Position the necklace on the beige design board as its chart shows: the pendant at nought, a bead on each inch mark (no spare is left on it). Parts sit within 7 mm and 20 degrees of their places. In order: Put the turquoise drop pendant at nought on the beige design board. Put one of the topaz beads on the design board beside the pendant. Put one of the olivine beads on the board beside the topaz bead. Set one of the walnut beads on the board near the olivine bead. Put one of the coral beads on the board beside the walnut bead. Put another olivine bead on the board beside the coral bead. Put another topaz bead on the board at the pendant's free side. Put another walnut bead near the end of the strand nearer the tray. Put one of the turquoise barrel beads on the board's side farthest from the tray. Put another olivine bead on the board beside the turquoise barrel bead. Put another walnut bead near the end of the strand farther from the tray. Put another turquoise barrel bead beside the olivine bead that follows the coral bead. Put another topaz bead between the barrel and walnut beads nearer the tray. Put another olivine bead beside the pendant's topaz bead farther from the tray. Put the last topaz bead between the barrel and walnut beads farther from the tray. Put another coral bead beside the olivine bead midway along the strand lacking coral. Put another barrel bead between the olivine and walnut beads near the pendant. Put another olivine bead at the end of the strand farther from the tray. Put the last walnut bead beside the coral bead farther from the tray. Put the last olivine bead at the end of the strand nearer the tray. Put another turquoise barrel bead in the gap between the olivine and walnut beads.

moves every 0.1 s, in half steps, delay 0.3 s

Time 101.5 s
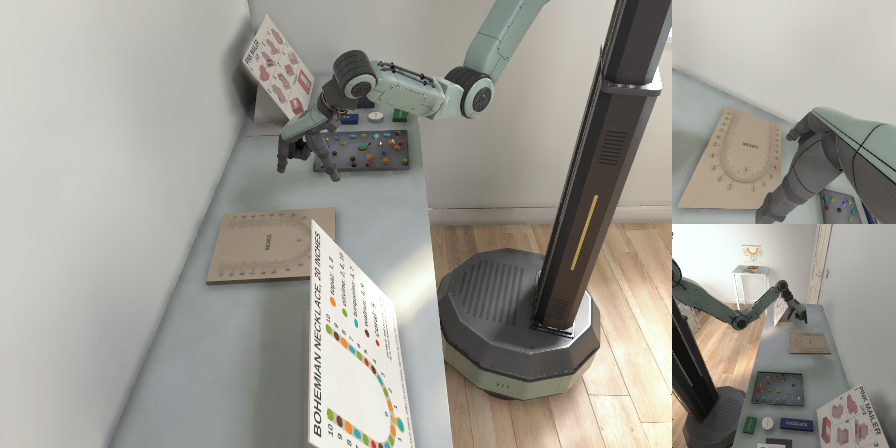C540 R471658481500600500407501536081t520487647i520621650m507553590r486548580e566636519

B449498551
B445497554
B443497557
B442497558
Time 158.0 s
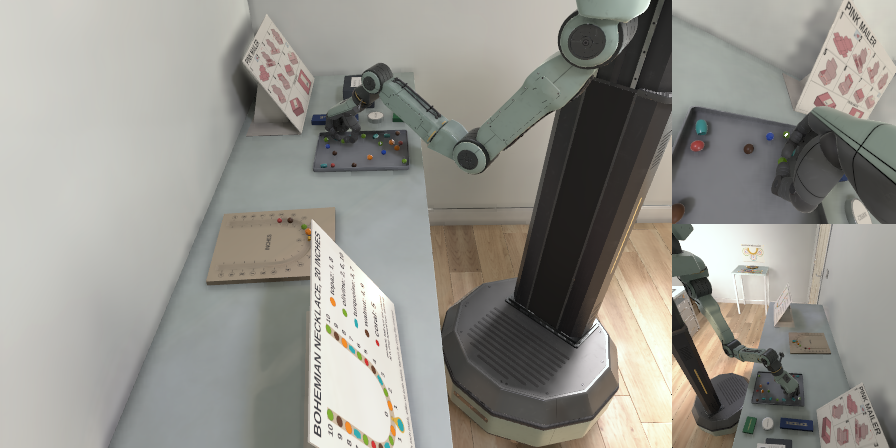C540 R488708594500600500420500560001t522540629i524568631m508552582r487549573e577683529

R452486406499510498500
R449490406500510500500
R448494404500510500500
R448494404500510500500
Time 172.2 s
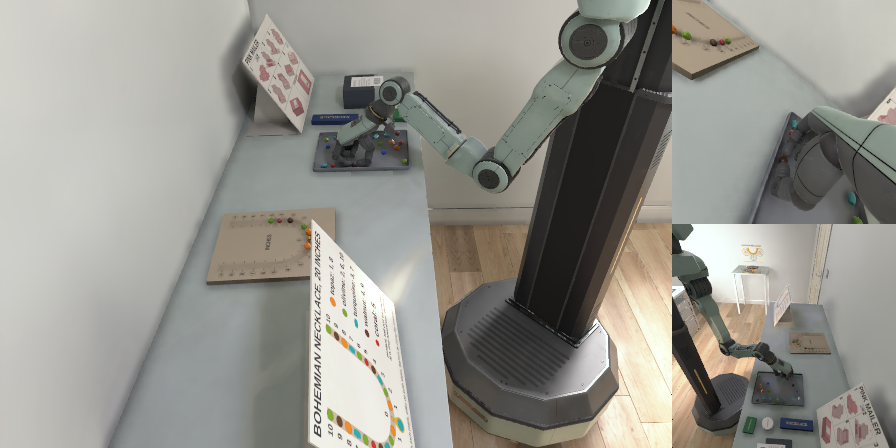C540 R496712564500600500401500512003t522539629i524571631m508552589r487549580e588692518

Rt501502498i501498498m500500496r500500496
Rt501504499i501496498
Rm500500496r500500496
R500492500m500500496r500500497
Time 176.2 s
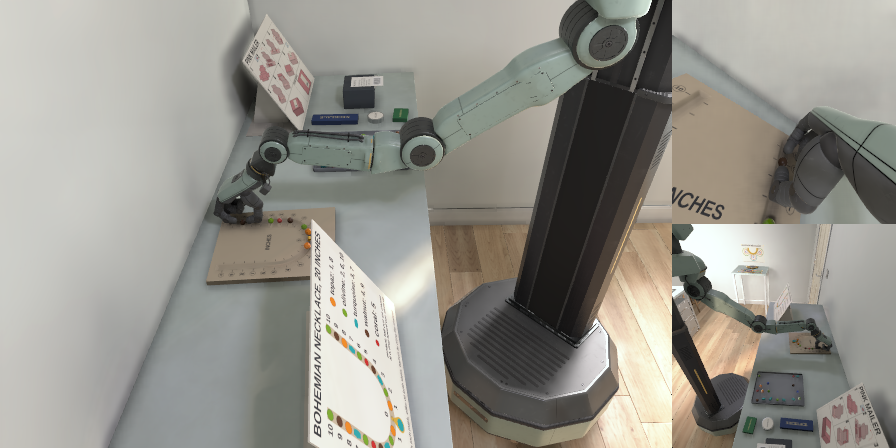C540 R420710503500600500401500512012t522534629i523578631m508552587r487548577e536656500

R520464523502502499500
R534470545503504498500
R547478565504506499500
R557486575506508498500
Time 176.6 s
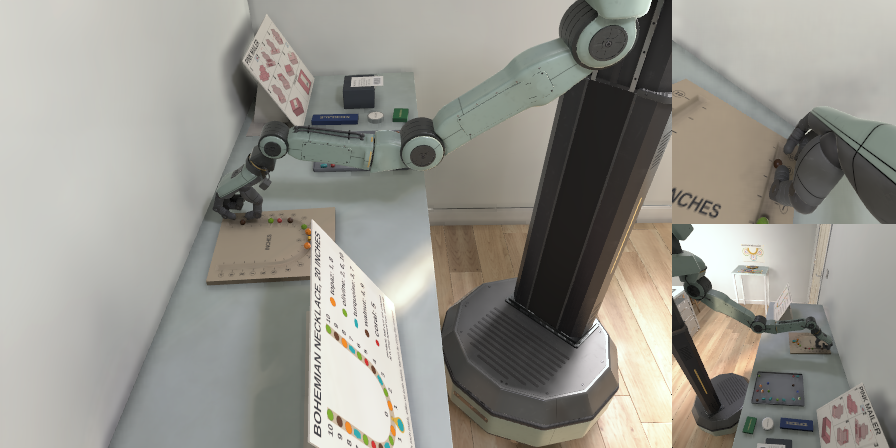C540 R420706504500600501401499512012t522534629i523578631m508552589r487548579e537657500

R560488580506508498500
R560492580506508498500
R562496579505508496500
R562496581506508495500
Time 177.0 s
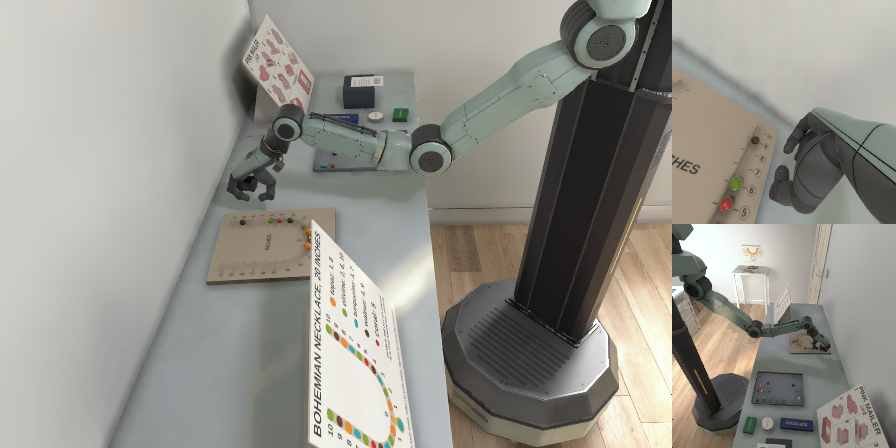C540 R430701518500600504401499516012t522534629i523578631m508552589r487548579e544665505

R562496581508508497500
R562498581506508498500
R562500581505508496500
R562500581506508495500
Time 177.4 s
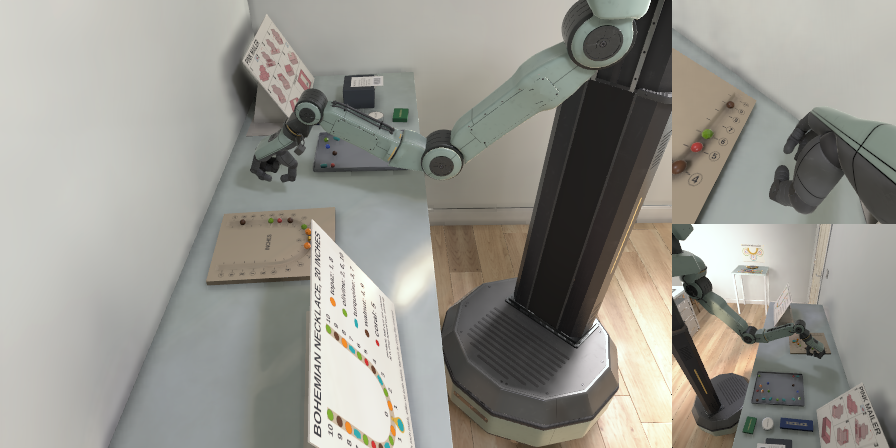C540 R444699535501600508403499522012t522534629i523578631m508552589r487548579e552673511

R560502583508508497500
R560502583506508498500
R560502580505508496500
R562502579506508495500
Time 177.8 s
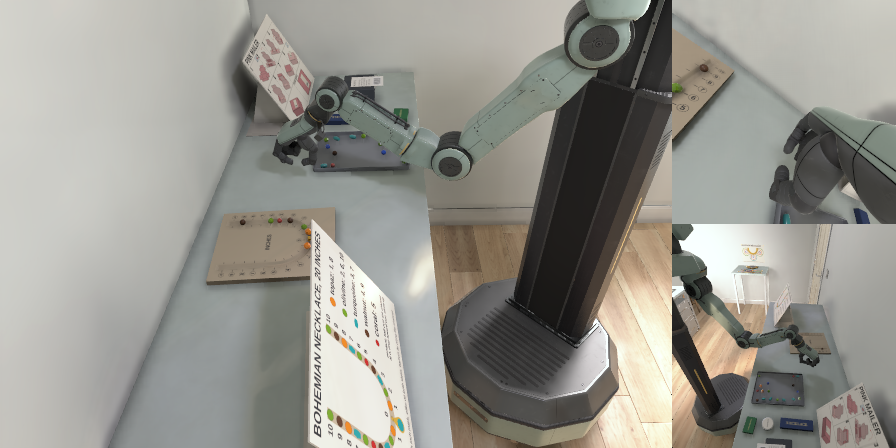C540 R460699556503599513404499529012t522534629i523578631m508552589r487548579e562679518

R560502580508508497500
R559502581506508498500
R560504580505508496500
R560504580506508495500
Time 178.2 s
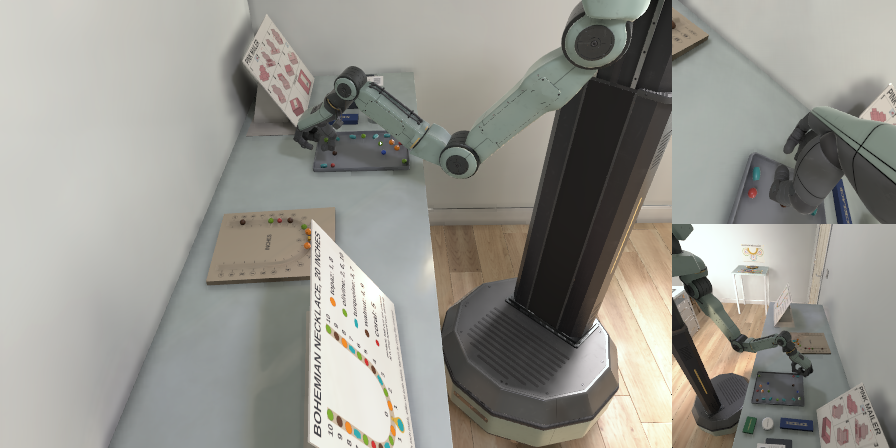C540 R472699572506598517406500534012t522534629i523578631m508552589r487548579e567681522

R559504578508508497500
R553506570506508498500
R545506559505506496500
R531504541503504498500
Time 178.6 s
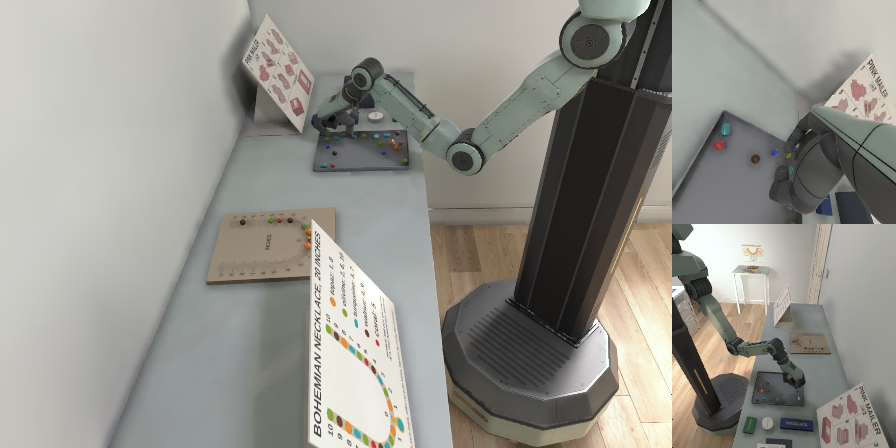C540 R487700593509597521408500540012t522534629i523578631m508552589r487548579e574682529

R519502526
R510500510502502499500
hold
R500500500
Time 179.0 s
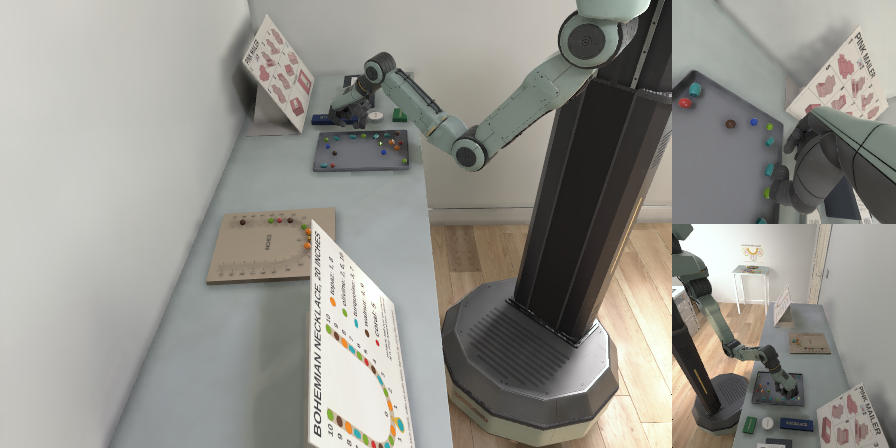C540 R495701604511597523410500543012t522534629i523578631m508552589r487548579e577683532

hold
hold
hold
R499518498
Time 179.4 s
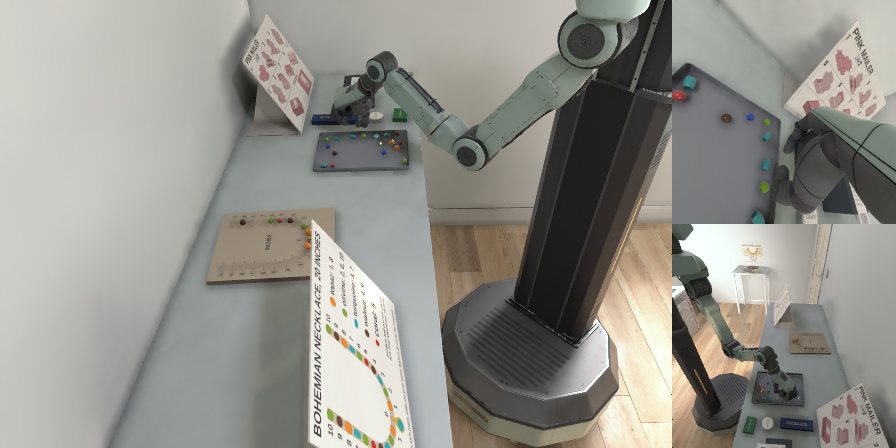C540 R497701605512597523410500544012t522534629i523578631m508552589r487548579e577683532

R499536498
R502540499500502500500
R502536499t500502500i500498500
R500526500t500505500i500494500
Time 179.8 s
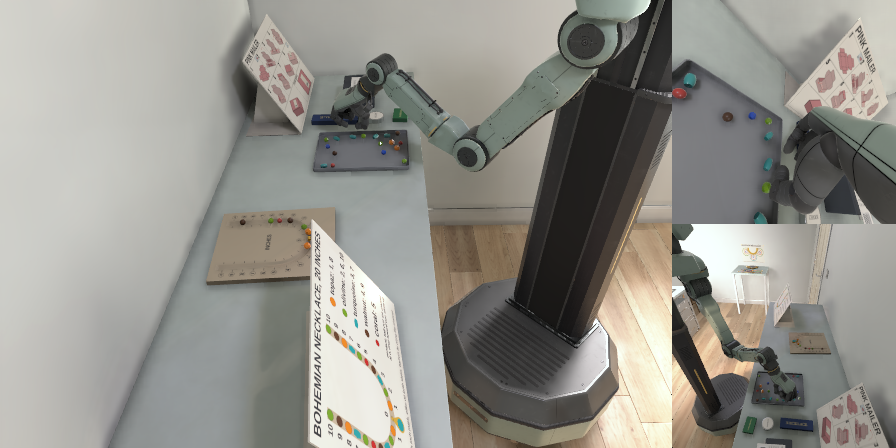C540 R497704605512597523410500544012t522534629i523578631m508552589r487548579e578683532

R500516500
R500508500i501494500
Rt500497500i500499499
Rt501499499i501498498m500500499r500500499
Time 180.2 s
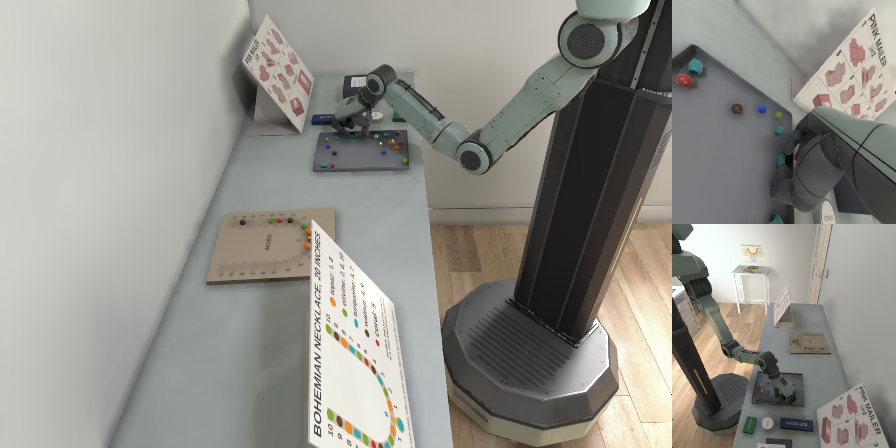C540 R497711605512597523411500545007t522537629i524574631m508552589r487548579e580685530

Rt501501498i501498498m500500496r500500497
Rr500500496
Rt500502499i500498500m500500496
Rt500502500m500500496r500500497
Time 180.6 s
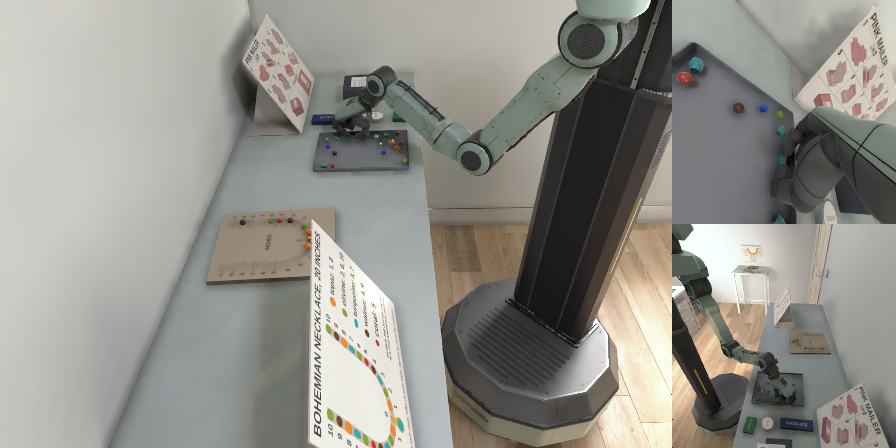C540 R497712605512597523411500545006t522537628i525571630m508552588r487548578e580685530

Rm500500496r500501497
R500498500i500497499m500500497r500501497
R500490500
R499480498
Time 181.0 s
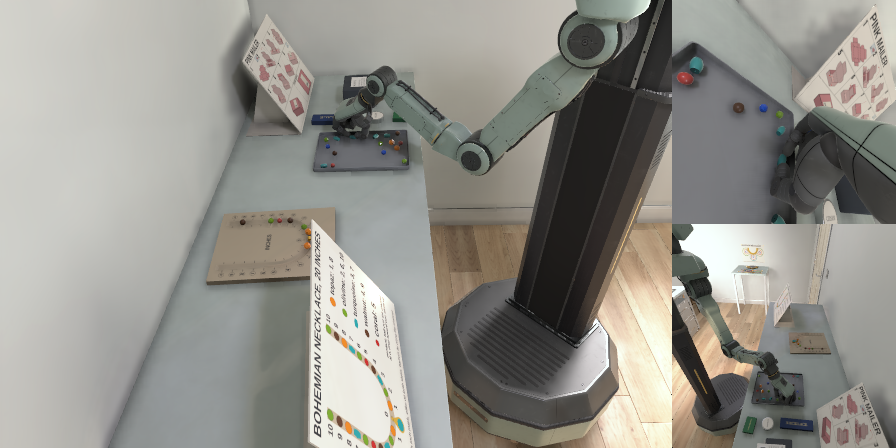C540 R497712605512597523411500545005t522538628i524571630m508552583r487548574e580685529

R496466491t500504499m500501499r500501499
R490456477498498501500
R479458453498494501500
R469468429496492501500
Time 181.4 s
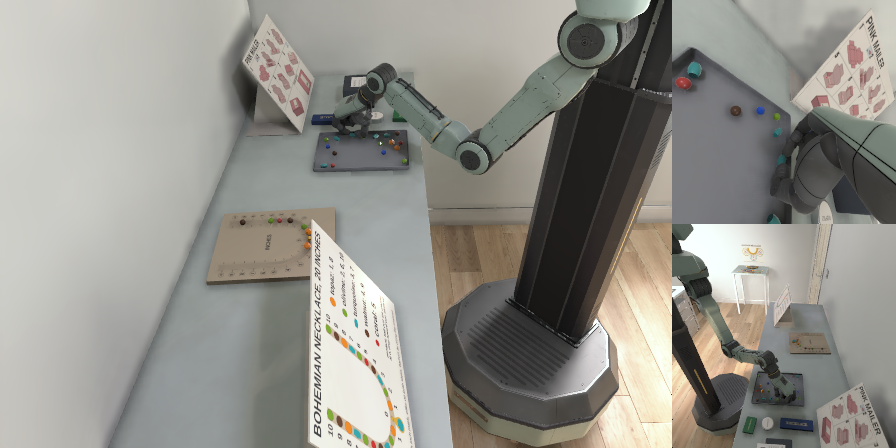C540 R496707604512597523411500545005t522537629i524571630m508553580r487550572e579684530

R462478413496492501500
R458486409496492501500
R457492407494492502500
R457494407494492502500
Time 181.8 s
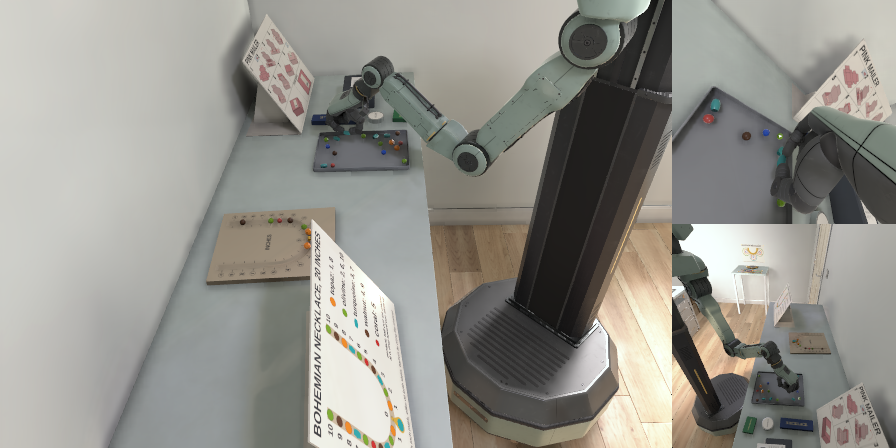C540 R491700592510597522409500541005t522538629i524571631m508553580r487550571e577684528

R459494406494492502500
R458496404494490502500
R458498404494490502500
R459498406494490502500
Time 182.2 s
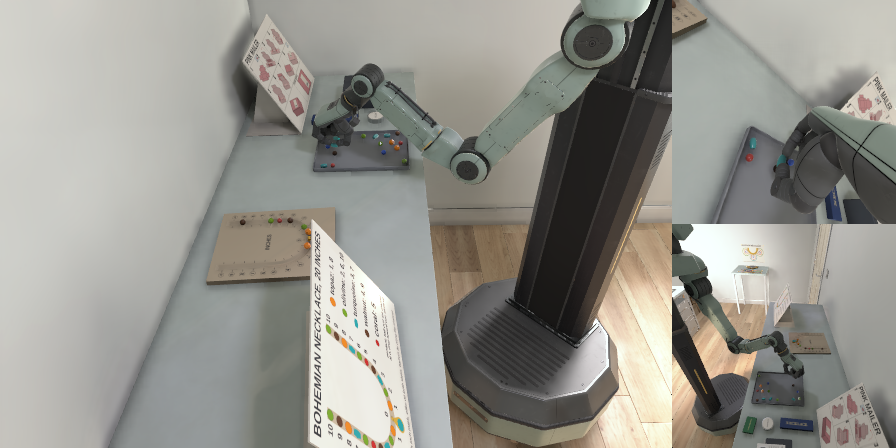C540 R480698569507598519406500535005t522538629i524571631m508553580r487550571e572685519

R457498407494490502500
R457498407494492502500
R457500407494492502500
R459500406494490502500
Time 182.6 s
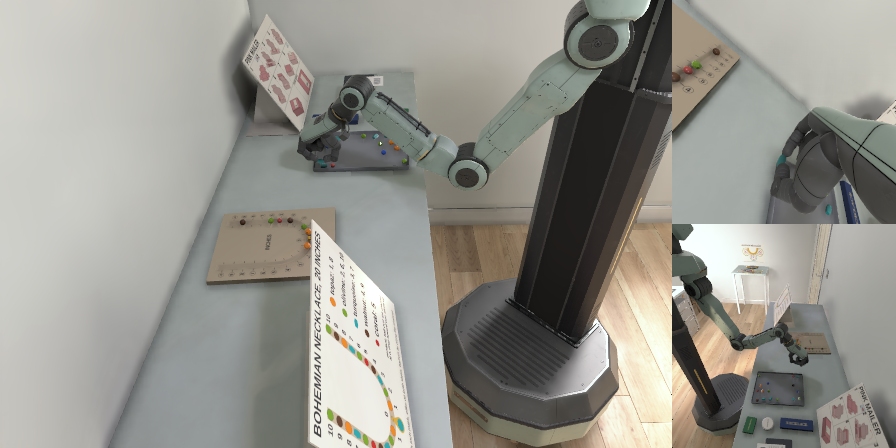C540 R472698550504599516404500528005t522538629i524571631m508553580r487550571e570685513

R459500406494490502500
R457500407494492502500
R457500407494492502500
R459500406494490502500
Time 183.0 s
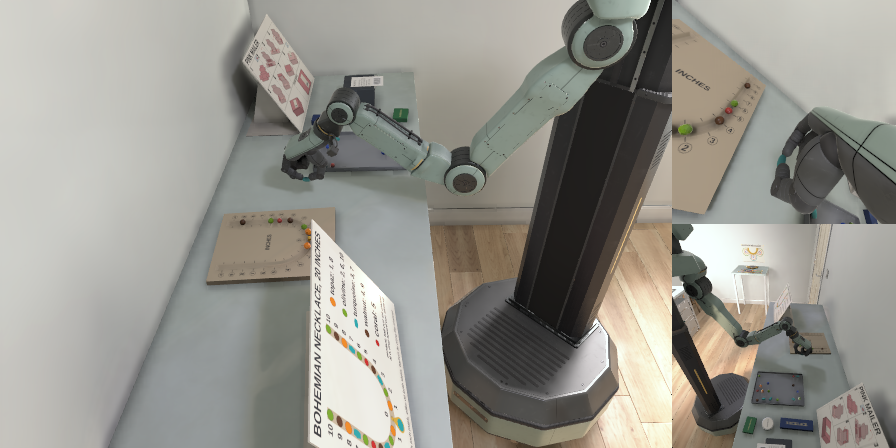C540 R462698528503599512402500521005t522538629i524571631m508553580r487550571e565683507

R459500406493490500500
R457500407494490502500
R457502407494490502500
R459502406494492502500
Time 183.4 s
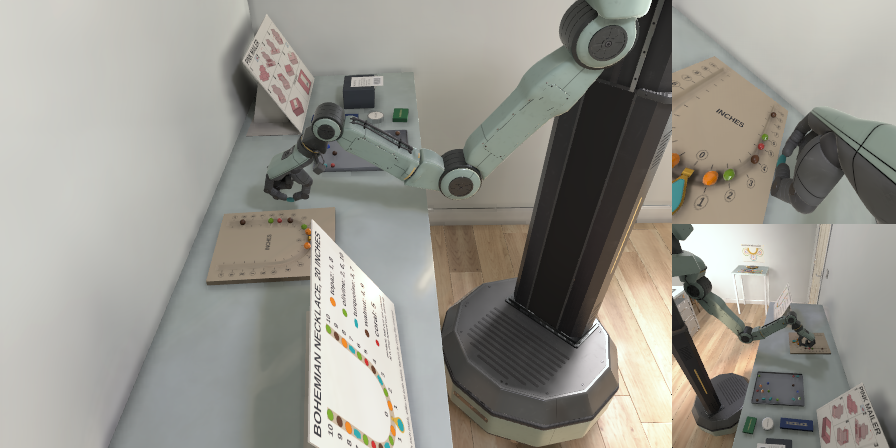C540 R452698507501600509401500515005t522538629i524571631m508553580r487550571e559680499

R458504404494492502500
R459508406494492502500
R461512412494492502500
R463518421496492501500
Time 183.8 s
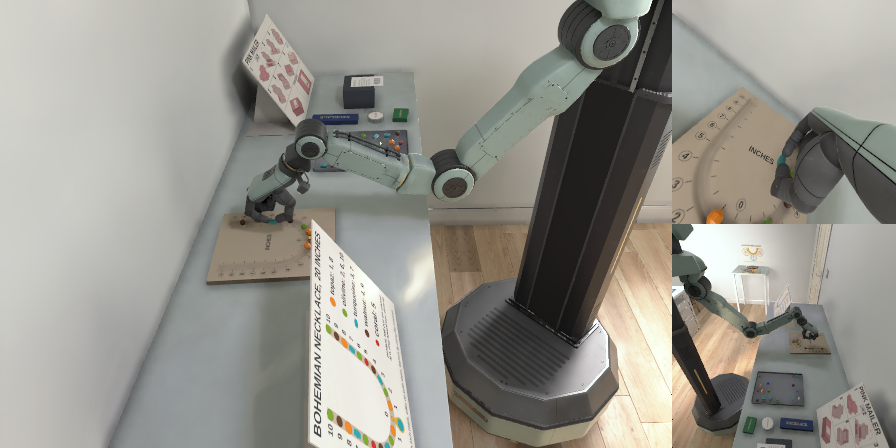C540 R442699486501600505400500508005t522538629i524571631m508553580r487550571e553674492

R473528441496494501500
R483538460497496502500
R492536483
R498528497t500502499i500498500
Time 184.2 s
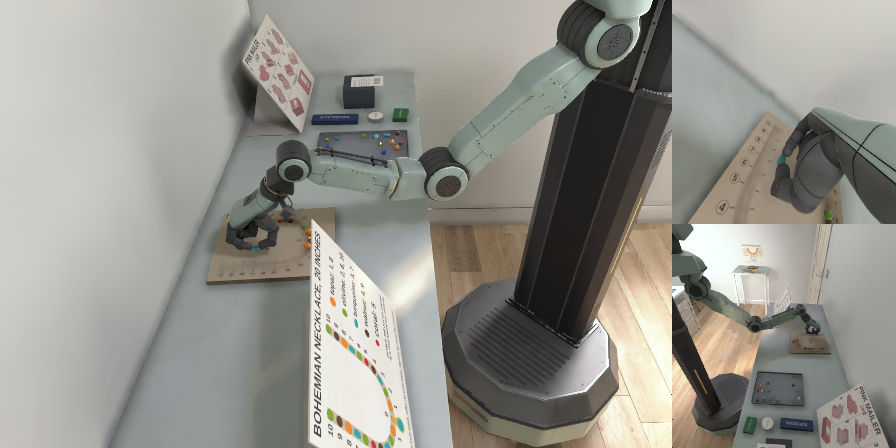C540 R434702467501600501400501502005t522538629i524571631m508553580r487550571e546667484

R500520503t500501500i500499500
R501512502t500499500i500501500
hold
R500502500t500498500i500502500
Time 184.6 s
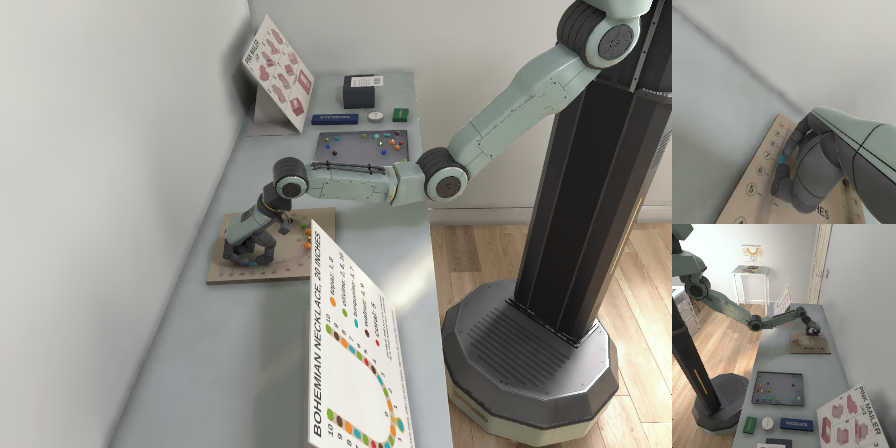C540 R432709463501600501400501501005t522538629i524571631m508553580r487550571e545666482

hold
Rt500496501i499503500
Rt500496500i499504500
Rm500500501r500500501
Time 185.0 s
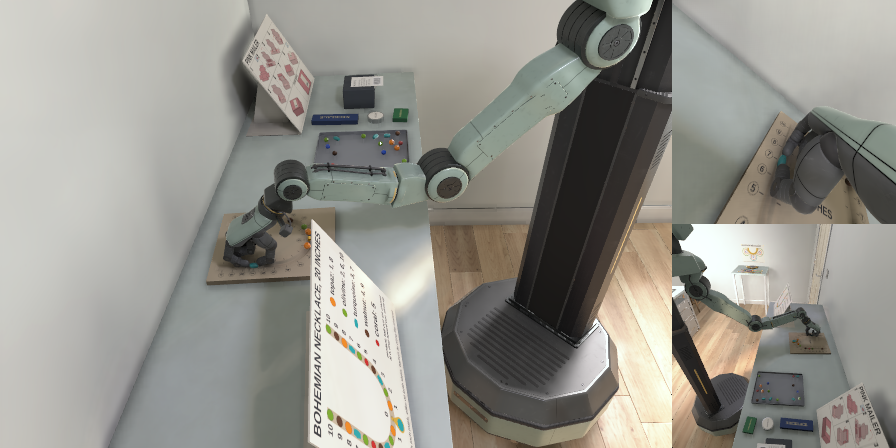C540 R432710463500600500400500501007t522536629i524573631m508553580r487550571e546667482

Rt500500499i500503500m500499505r500499504
R501490502t500502500m500499506r500499506
R501478502m500500506r500499506
R506464508m500500504r500499504
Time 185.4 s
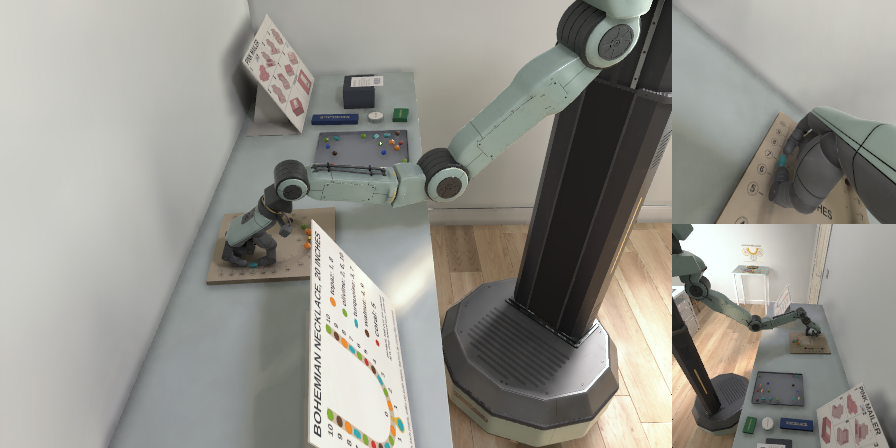C540 R432710463500600500400500501013t522533629i523577631m508553581r487550572e546667482

R514456519500504500500m500500503
R531462544500510500500r500500501
R545472569500514500500r500500501
R553482583499516498500
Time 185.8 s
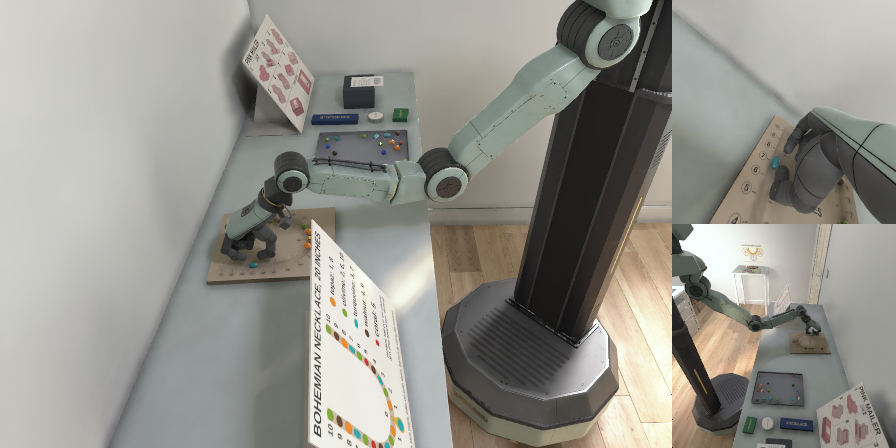C540 R433704464500600500400500501012t522534629i523578631m508552588r487549579e546667483

R558490587499516498500
R560494590500518497500
R560496590500518497500
R560498590502518499500
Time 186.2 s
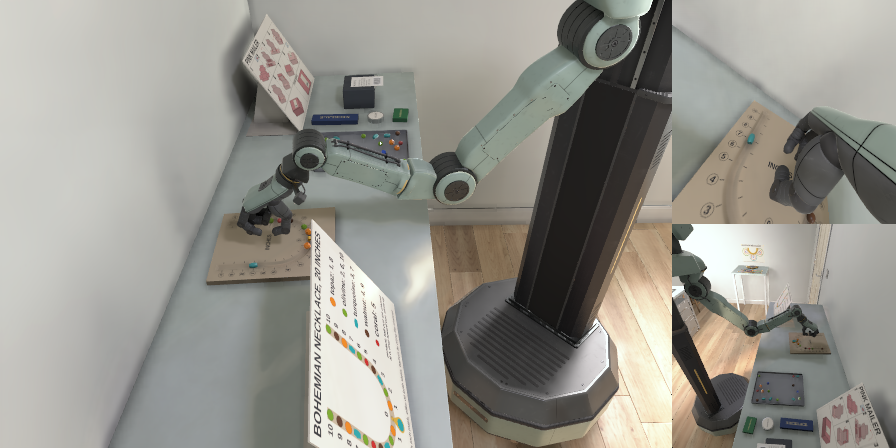C540 R443699480499600500401499512011t522535629i523578631m508552589r487548580e552674488

R559500591502518499500
R559500591500518497500
R560500590500518497500
R560500590502518499500
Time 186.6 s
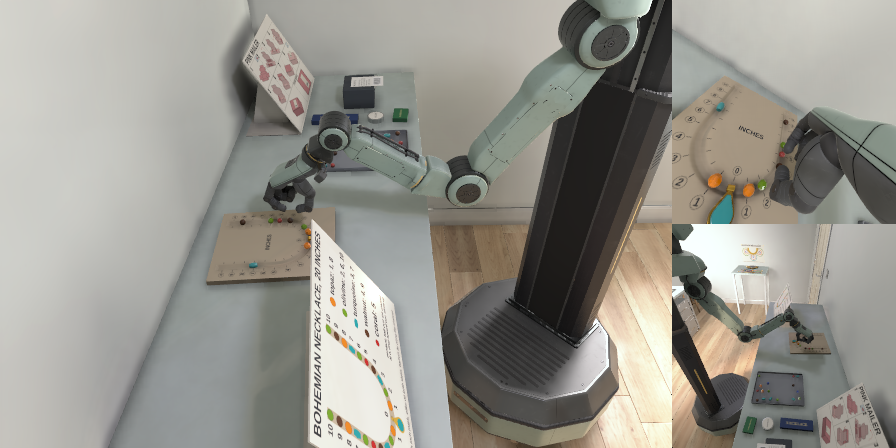C540 R457698499499600500403499525011t522535629i523578631m508552589r487548580e562682495

R560502590500518497500
R560502590500518497500
R559500591502518499500
R559500591502518499500
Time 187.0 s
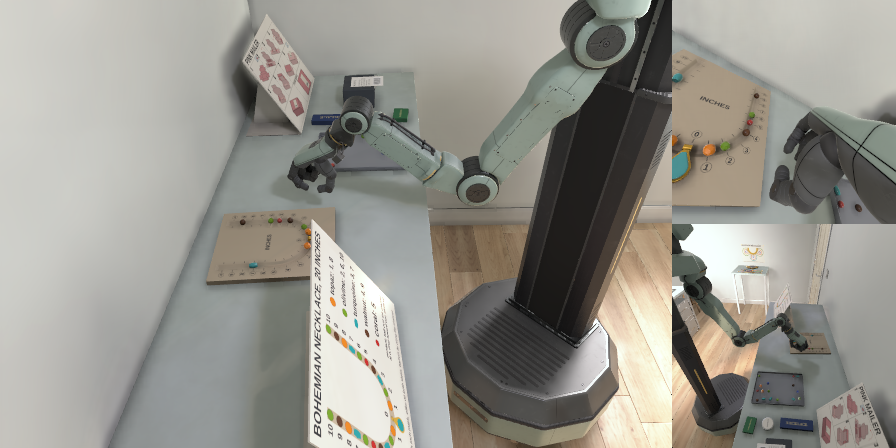C540 R472698522499600499408499540011t522535629i523578631m508552589r487548580e573688503

R560502590500518497500
R559502588500518497500
R559504588502518499500
R559504588502518499500
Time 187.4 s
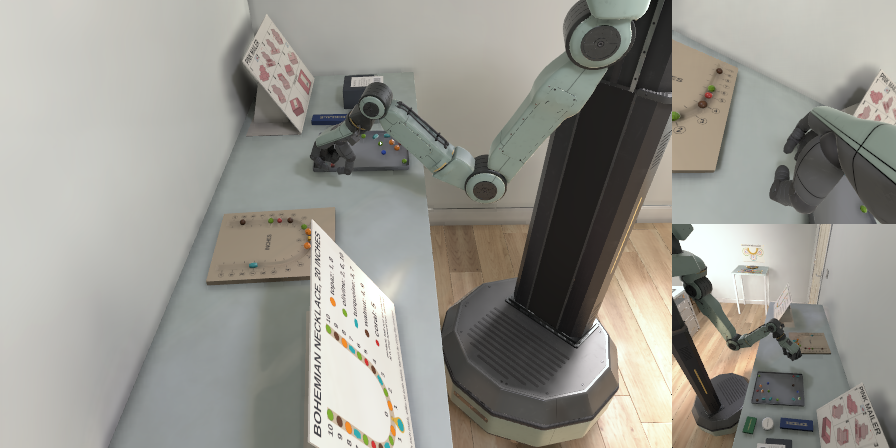C540 R484698539499600499414500551011t522535629i523578631m508552589r487548580e579690507

R560504590502518499500
R560506590502518499500
R559506588502518499500
R558506587502518499500
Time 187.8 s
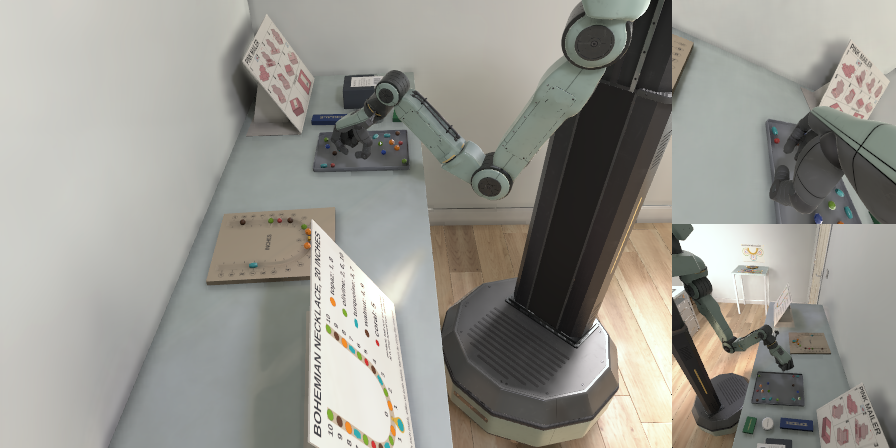C540 R497698559499600499422500562011t522535629i523578631m508552589r487548580e585692512

R557508585502518499500
R551508577502516499500
R543506563502512499500
R531504544502510499500
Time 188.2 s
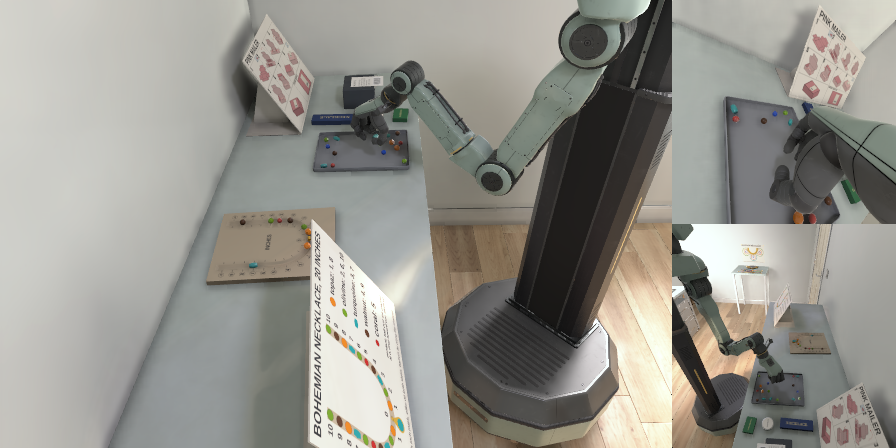C540 R511700579500600499431500572011t522535629i523578631m508552589r487548580e590692517

R519502528
R508500514502502499500
R504500505502502499500
hold
